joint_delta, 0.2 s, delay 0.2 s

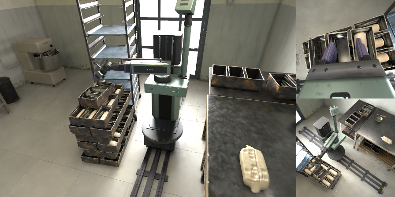R joints 82 32 32 -10 -43 -166, 117 -595 801, -1 -75 -67, -100 1 0, 54. Torso joints 453. Camera 1349 276 1484, -80 -25 -54, -28 96 -3

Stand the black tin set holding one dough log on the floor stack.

done
